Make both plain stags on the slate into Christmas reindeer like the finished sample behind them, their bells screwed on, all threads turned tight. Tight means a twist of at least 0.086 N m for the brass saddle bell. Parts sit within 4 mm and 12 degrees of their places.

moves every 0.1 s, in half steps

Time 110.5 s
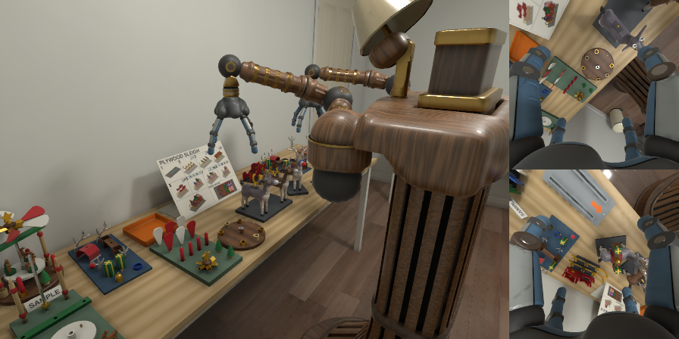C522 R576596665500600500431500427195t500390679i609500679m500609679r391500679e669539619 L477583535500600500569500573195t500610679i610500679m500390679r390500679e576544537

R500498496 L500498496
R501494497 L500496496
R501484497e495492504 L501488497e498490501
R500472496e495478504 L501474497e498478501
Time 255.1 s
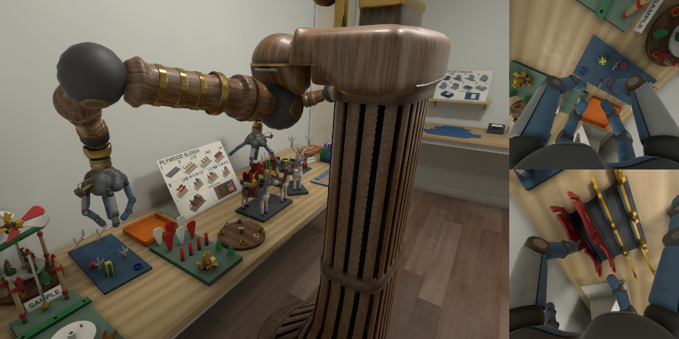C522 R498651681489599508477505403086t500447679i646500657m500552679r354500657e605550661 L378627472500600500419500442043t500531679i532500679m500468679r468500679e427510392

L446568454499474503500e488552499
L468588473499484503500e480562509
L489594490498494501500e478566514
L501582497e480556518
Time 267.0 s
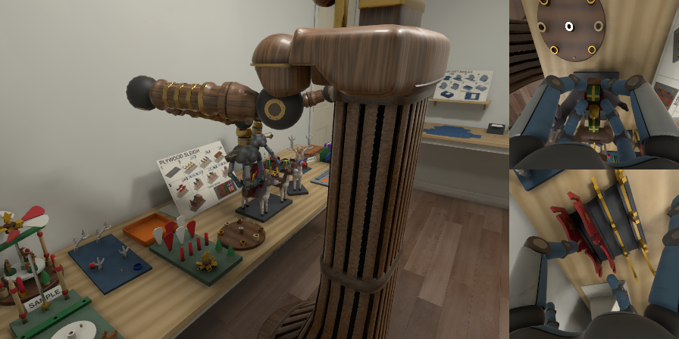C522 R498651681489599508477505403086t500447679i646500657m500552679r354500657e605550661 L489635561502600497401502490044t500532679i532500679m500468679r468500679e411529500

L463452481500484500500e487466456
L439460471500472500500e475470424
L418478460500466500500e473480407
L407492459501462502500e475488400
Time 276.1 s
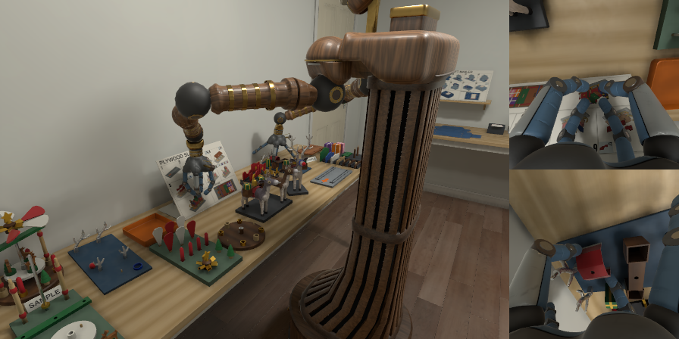C522 R535670746489599509478506403071t500455679i646500657m500545679r354500657e638561720 L433652578501600500502500400033t500527678i527500679m500474678r474500679e453534486

R502494499t500502499i494500505m500495498r506500505
R501474497t500504499i493500506m500493498r507500505
R501450497t500505499i492500506r505500504
R502422499i493500506r505500504
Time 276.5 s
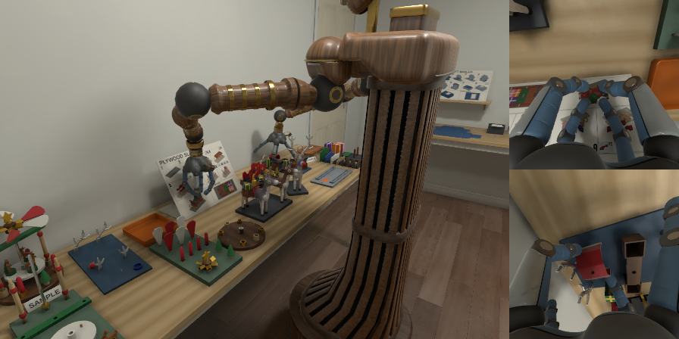C522 R535666746489599509478506403069t500455679i641500662m500544679r360500662e639559720 L433652578501600500502500400033t500527678i527500679m500474678r474500679e453534486

R502404499i493500505e509448509
R501396497r504500503e502440510
R501394497r505500504e503444507
R502392499e501442506
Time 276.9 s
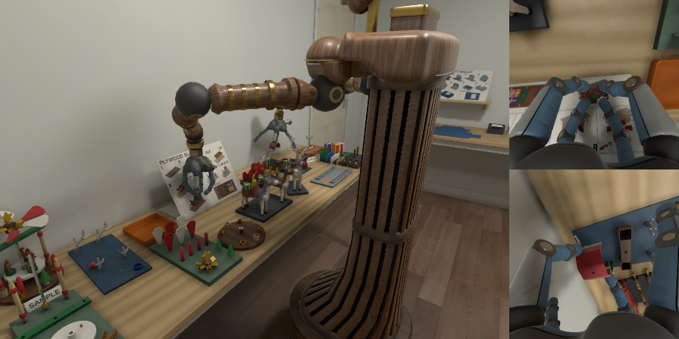C522 R535645746489599509478507403069t500456679i633500668m500544679r364500665e643546722 L433652578501600500502500400033t500527678i527500679m500474678r474500679e453534486

R502392499e500444504
R499392498e499444503
R501392497i499500501r501500501e498446501
R502392499e496450500
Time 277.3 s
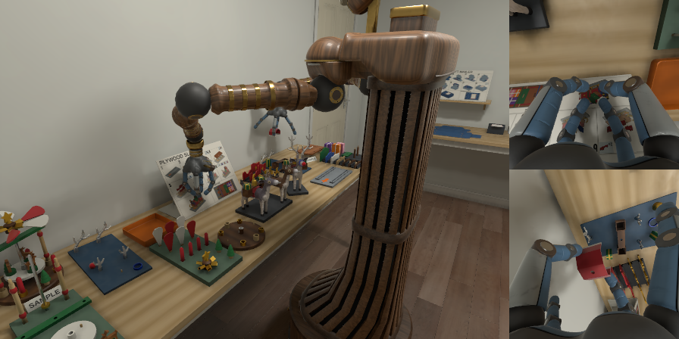C522 R535619746489599509478506403069t500456679i632500668m500544679r367500668e645533723 L433652578501600500502500400033t500527678i527500679m500474678r474500679e453534487

R500392496e495446498
R499398478e494446496
R499406459e496450495
R496430432e489460496
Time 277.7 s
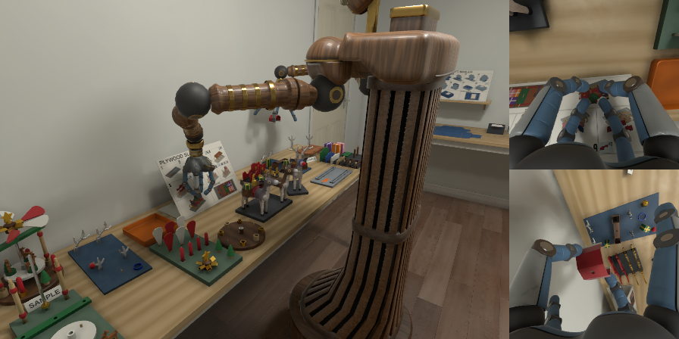C522 R535596742489599509478506403069t500456679i632500669m500544679r368500668e647520722 L433652578501600500502500400033t500527678i527500679m500474678r474500679e453534486

R492456409e486474498
R491480397e484482498
R492494394e480490500
R493500391e474492501
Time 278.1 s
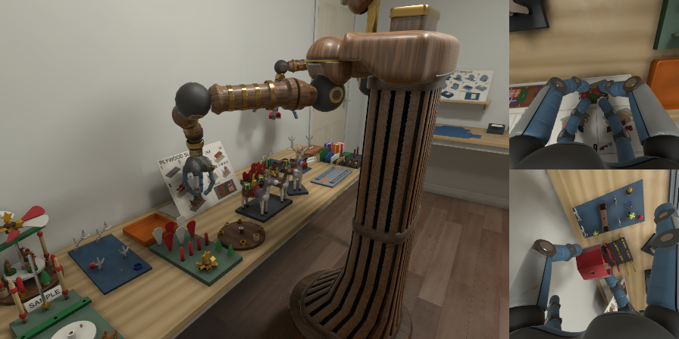C522 R533590723489599509478507403069t500456679i632500669m500544679r368500668e645514721 L433652578501600500502500400033t500527678i527500679m500474678r474500679e453534487

R493500391e465492500
R493500391e461494500
R493500391e456494500
R494500393497502499500e449492499
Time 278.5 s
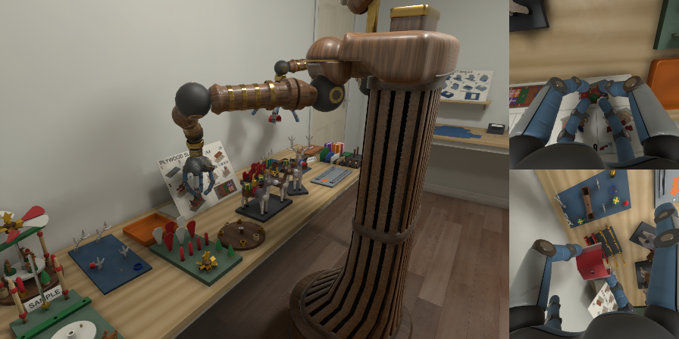C522 R531591699489599510478507403069t500456679i632500669m500544679r368500669e638512721 L433652578501600500502500400033t500527678i527500679m500474678r474500679e453534487

R492498394e445494499
R491500392e437498497
R493500391e434494495
R494498393e428492491
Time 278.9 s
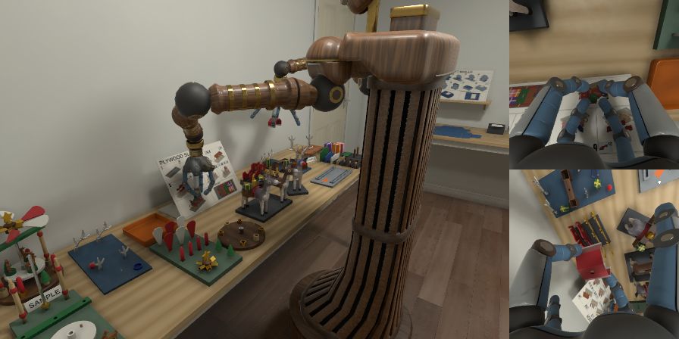C522 R529591673489599509477507403069t500456679i632500669m500544679r368500669e625509720 L433652578501600500502500400033t500527678i527500679m500474678r474500679e453534487

R494498393e422494487
R492498394e415494481
R494500393e413494478
R494500393e408496471
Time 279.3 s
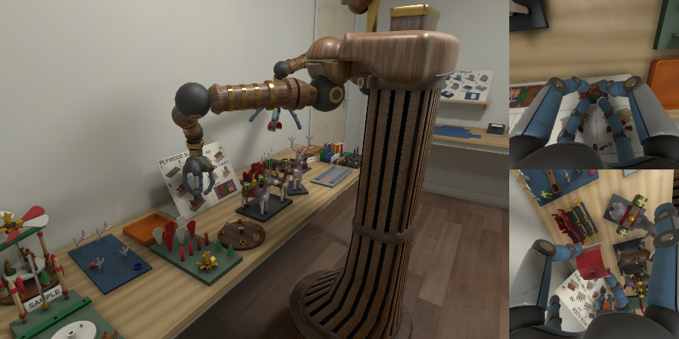C522 R527591649489599509477507403069t500456679i632500669m500544679r368500669e607506715 L433652578501600500502500400033t500527678i527500679m500474678r474500679e452534487

R494498393498500501500e409496468
R494498393e406496461
R494500393e403500454
R495504395e405502449
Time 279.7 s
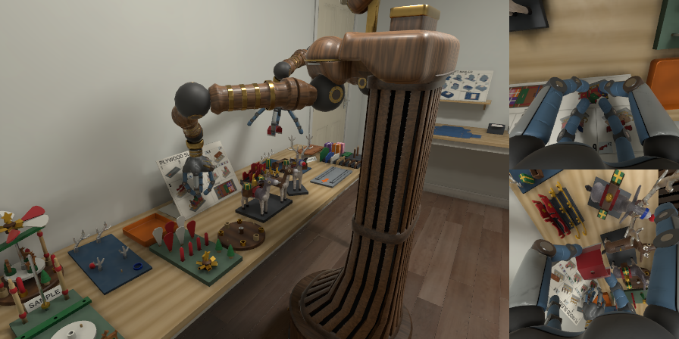C522 R525591625489599509477507403069t500456679i632500669m500544679r368500669e585504706 L433652578501600500502500400033t500527678i527500679m500474678r474500679e452534487

R495512397e407506443
R497534409e415518446
R498562426
R499584454498500501500m498494499
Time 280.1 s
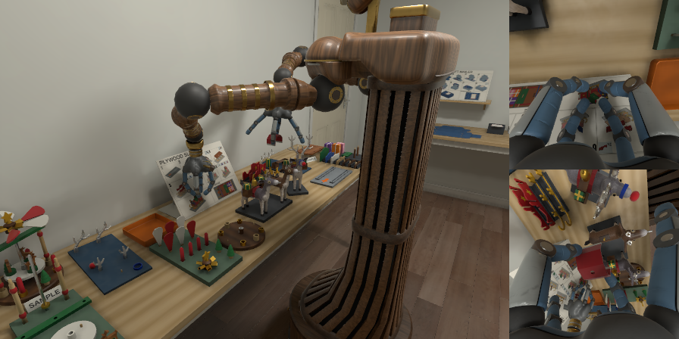C522 R523596606489599509477507403069t500456679i632500669m500544679r368500669e566507694 L433652578501600500502500400033t500527678i527500679m500474678r474500679e452534487

R502598479
R504604494e477564493
R504604500
R503600501m501494498
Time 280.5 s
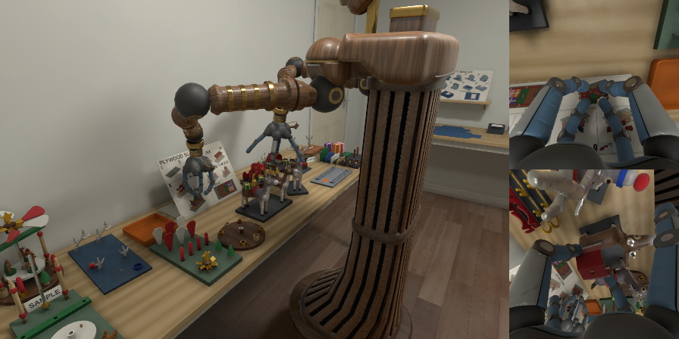C522 R523619602490599509476506403069t500456679i632500669m499545680r368500669e559522691 L433652578501600500502500400033t500527678i527500679m500474678r474500679e452534487

R503592501
R504574500e491546495
R505554502
R504528500
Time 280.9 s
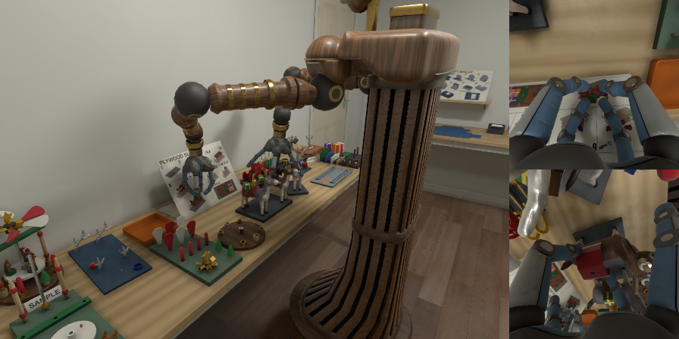C522 R523637602490599509477506403069t500456679i631500669m500544679r368500669e556533689 L433651578501600500502500400033t500527678i527500679m500474678r474500679e452534487

R503510501
hold
hold
hold
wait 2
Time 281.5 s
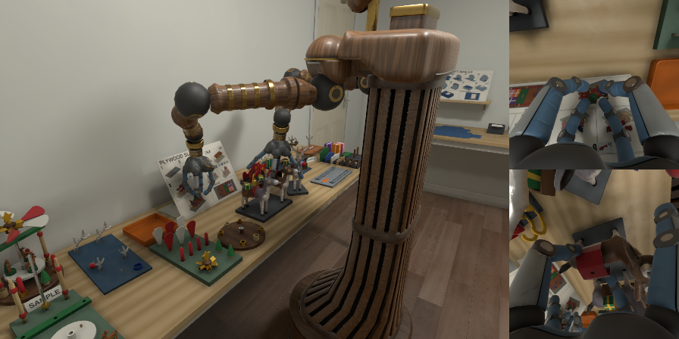C522 R523640602489599509477506403069t500456679i631500669m500544679r368500669e556534690 L433652578501600500502500400033t500527678i527500679m500474678r474500679e452534487

R505498502
hold
hold
hold
R503500501500502500500
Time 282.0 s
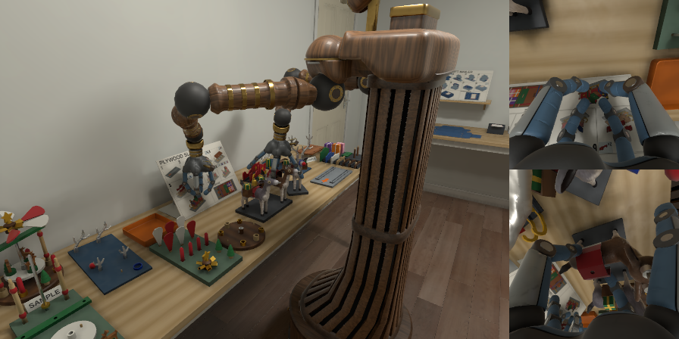C522 R523640602489599509477506403069t500456679i631500669m500544679r368500669e557534690 L433652578501600500502500400033t500527678i527500679m500474678r474500679e452534487

R503502501501506502500
R503502501499506503500
R504504500
R504506500
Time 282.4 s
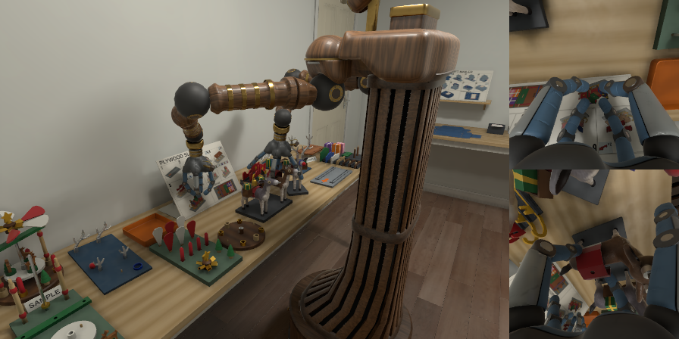C522 R523641602489599509473505404069t500456679i631500669m500544679r368500669e557535690 L433652578501600500502500400033t500527678i527500679m500474678r474500679e452534487

R503506501
R503508501
R503510501
R503508501
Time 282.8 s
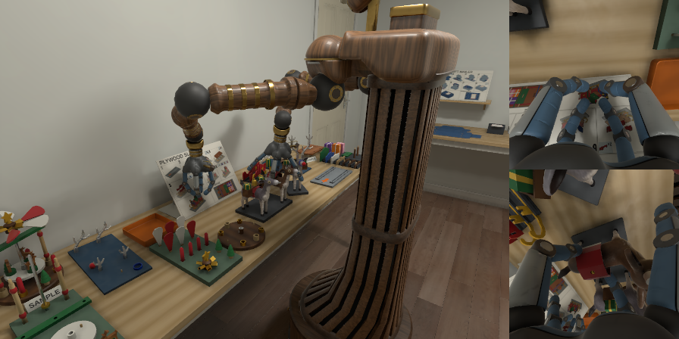C522 R523643602489599509473505404069t500456679i631500669m500544679r368500669e557537690 L433652578501600500502500400033t500527678i527500679m500474678r474500679e452534487

R504508500
R504508498
R502508499
R503508501
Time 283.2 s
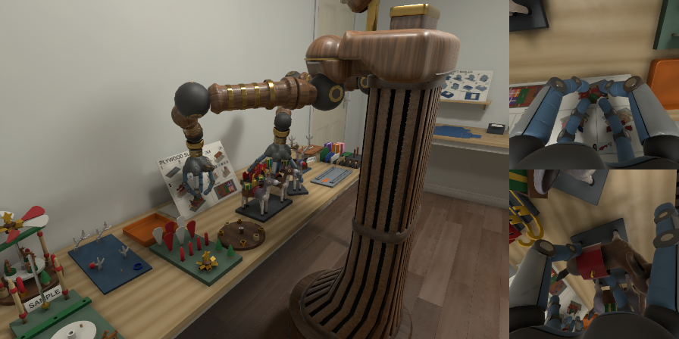C522 R523645602489599509473505404069t500456679i632500669m500545679r368500669e557538690 L433652578501600500502500400033t500527678i527500679m500474678r474500679e452534487

R504510500
R503508501
hold
R503500501
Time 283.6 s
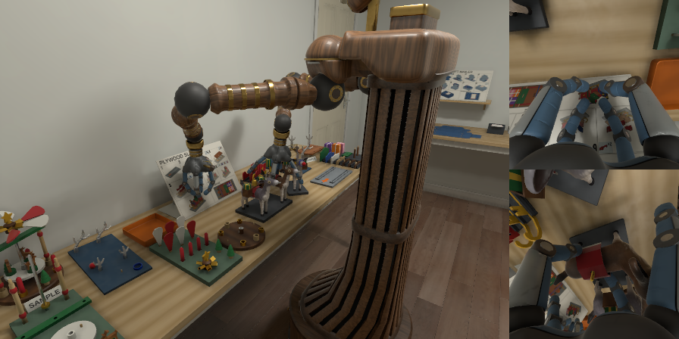C522 R523647602489599508473505404069t500456679i632500669m500545679r368500669e557539690 L433652578501600500502500400033t500527678i527500679m500474678r474500679e452534487

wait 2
Rt500503499m499495499
Rt500501500m500498500
Rt500499500m500501500
Rm500501500
Rt500498500m500502500
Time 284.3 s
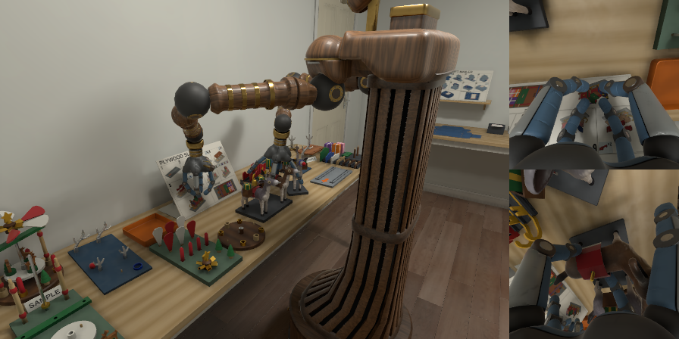C522 R523647602489599508473505404072t500455679i632500669m500546680r368500669e557539690 L433652578501600500502500400033t500527678i527500679m500474678r474500679e452534487

Rt500497500m500503500
Rt500494500i503500498m500505500r498500498
Ri507500495m500505499r492500494
Ri512500491r489500492
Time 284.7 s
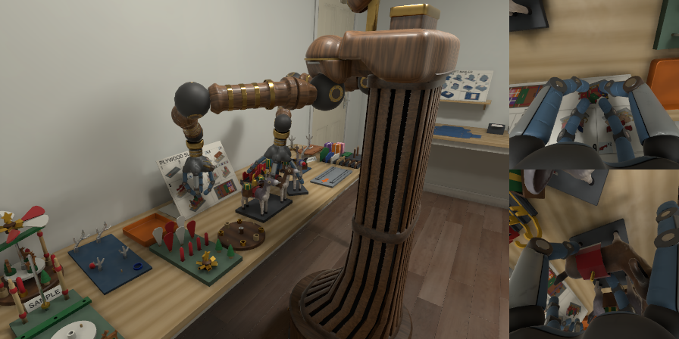C522 R523647602489599508473505404081t500450679i634500667m500550680r366500667e557539690 L433652578501600500502500400033t500527678i527500679m500474678r474500679e452534487

Ri513500489r490500492
Rr494500495
Ri505500496r497500497
R504494498i501500499r495500496
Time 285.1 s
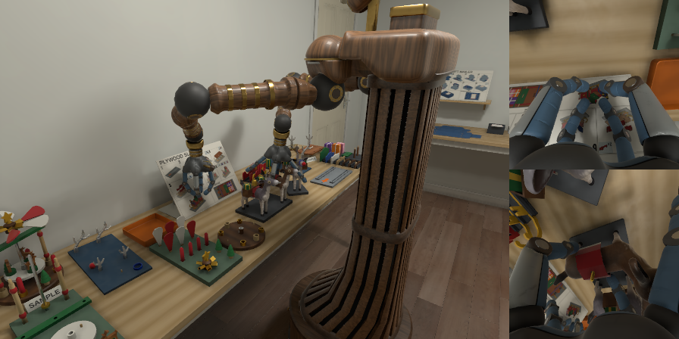C522 R523647602489599508473505404084t500449679i647500656m500552679r358500661e557539690 L433652578501600500502500400033t500527678i527500679m500474678r474500679e452534487

R504474498
R503450501m500499500e502462504
R503426501e504446505 Le498508501
R502408499e510442507
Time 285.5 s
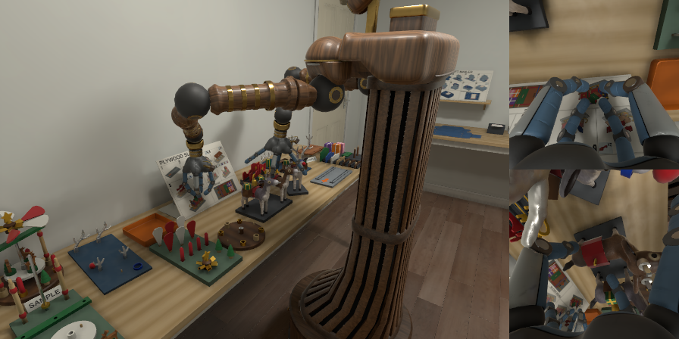C522 R523637602488599509473505404083t500449679i646500657m500551679r354500658e558532691 L433652578501600500502500400033t500527678i527500679m500474678r474500679e453534487

R502398499e511432504
R504394498
R502392499
R503396503500502500500
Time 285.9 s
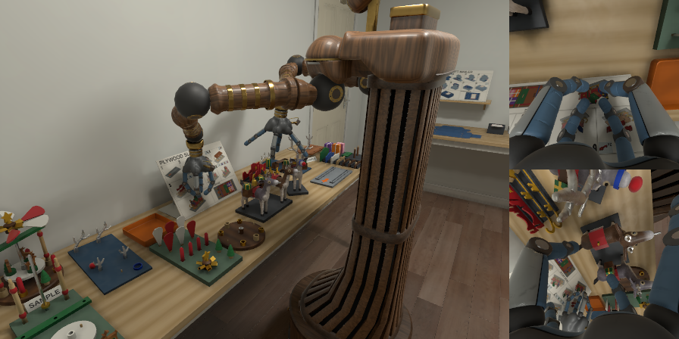C522 R523610602488599509473505404083t500449679i646500657m500551679r354500657e561517692 L433652578501600500502500400033t500527678i527500679m500474678r474500679e452534487

R506398517498510501500e538438516
R510406537496522500500e556440527
R517428562494538501500e576464547
R521452587493552503500e593486561
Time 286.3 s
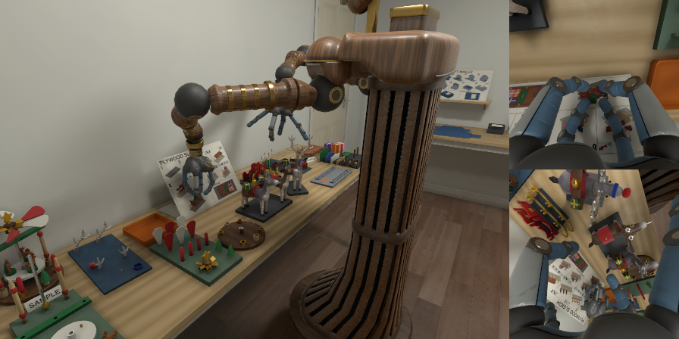C522 R526592612489599508453501412083t500449679i646500657m500551679r354500657e573505699 L433652578501600500502500400033t500527678i527500679m500474678r474500679e452534487

R524476601491560504500e606498564
R523492606489562505500e612504559
R523500606489562505500e617510555
R525500605491562504500e615512547
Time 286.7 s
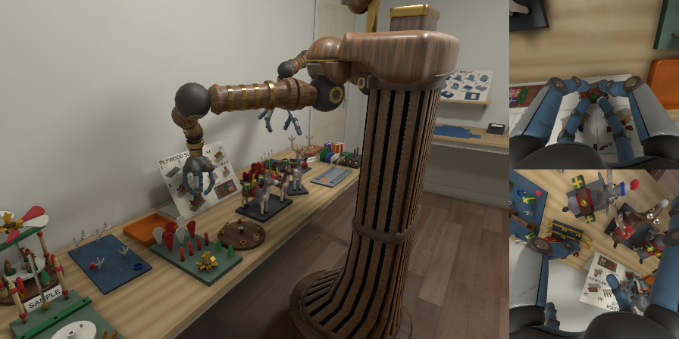C522 R530591636488599505418493444083t500449679i646500657m500551679r354500657e598505712 L433652578501600500502500400033t500527678i527500679m500474678r474500679e453534487

R524498603491562504500e610512536
R524498603491564504500e606512527
R525498605490564502500e604512521
R525498605490562502500e599512515
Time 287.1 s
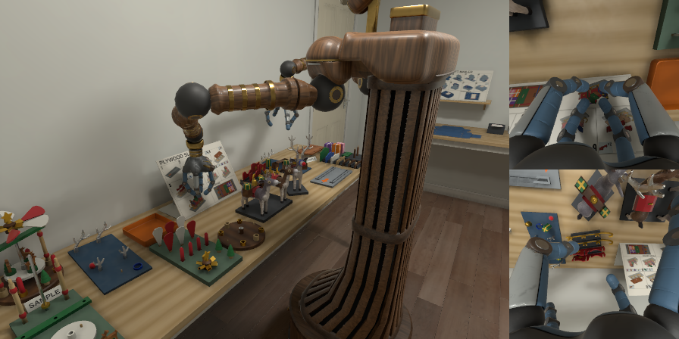C522 R535590659488599502401488490083t500449679i646500657m500551679r354500657e623508719 L433652578501600500502500400033t500527678i527500679m500474678r474500679e453534486

R525500605490562502500e591512507
R524500603490562502500e585512504
R524498603490562502500e574512500
R524498603490562502500e569510498
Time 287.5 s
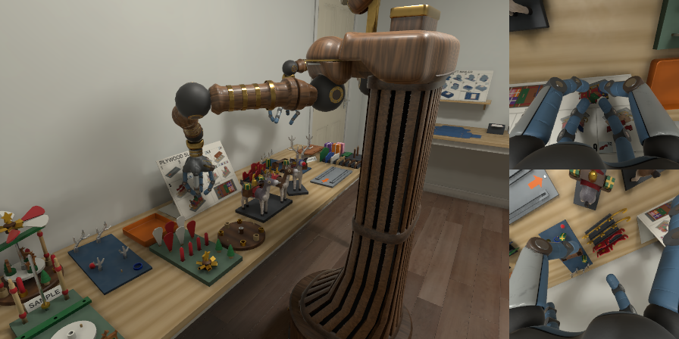C522 R539590679487599500406487533083t500449679i646500657m500551679r354500657e644510720 L433652578501600500502500400033t500527678i527500679m500474678r474500679e453534486

R524498603491562500500e560510497
R524498603491562500500e546508495
R523498604489562500500e541508495
R522498602489562500500e535508495
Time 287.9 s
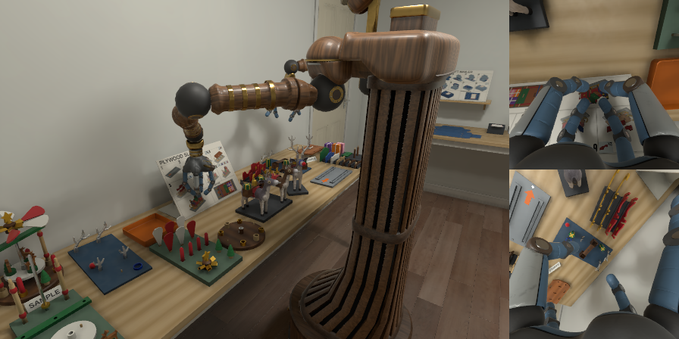C522 R544590702486599498433492574083t500449679i646500657m500551679r354500657e657512719 L433652578501600500502500400033t500527678i527500679m500474678r474500679e453534487

R524498601491562500500e524506496
R524500603490562498500e516504497
R523510599490560498500e511510500
R521526596491556500500e503520503
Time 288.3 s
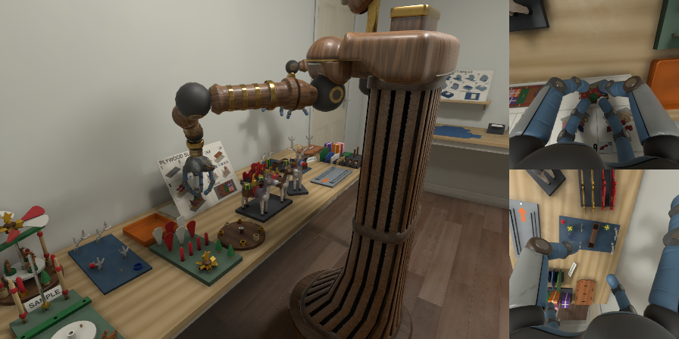C522 R549592728486599495480502598083t500449679i646500657m500551679r354500657e663513718 L433652578501600500502500400033t500527678i527500679m500474678r474500679e453534486

R517554576494546501500e502534505
R513578553496532500500e497546508
R508594527500516500500e489552509
R503602507502506499500e484556509
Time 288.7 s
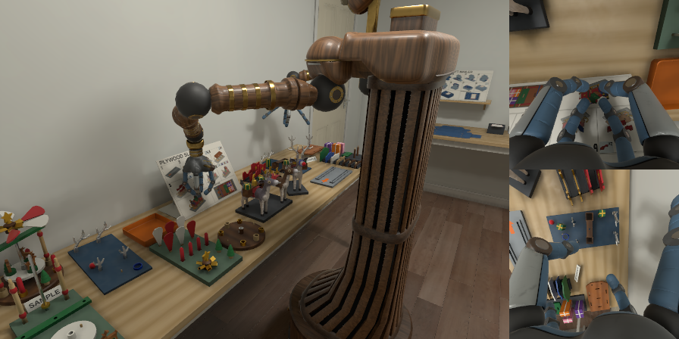C522 R552607739485599494501506600083t500449679i646500657m500551679r354500657e663522719 L433652578501600500502500400033t500527678i527500679m500474678r474500679e453534487

R498606496e488564508
R498604496e485562507
R501604497
R501604497e486560502
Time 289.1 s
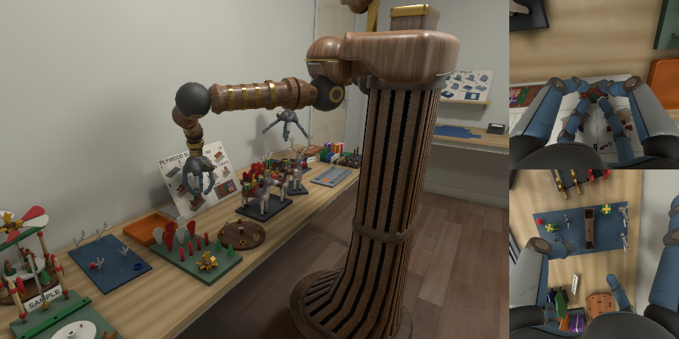C522 R552634739486599494501506600083t500449679i646500657m500551679r354500657e661536720 L433652578501600500502500400033t500527678i527500679m500474678r474500679e453534487

R501600497e485558500
R501590497e482556499
R501572497e484546498
R501552497e488530499
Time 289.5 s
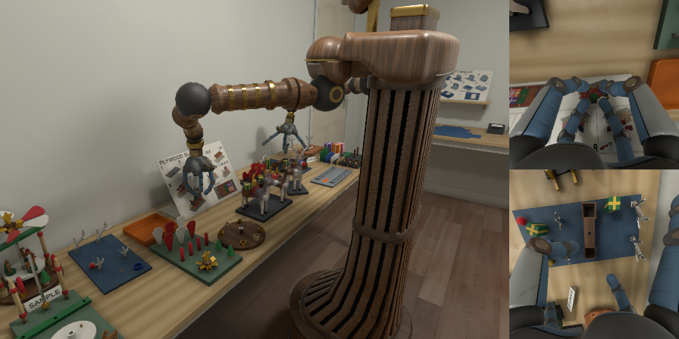C522 R551653739486599495501506600083t500449679i646500657m500551679r354500657e658547720 L433652578501600500502500400033t500527678i527500679m500474678r474500679e453534486

R501526497
R501508497
hold
hold
hold
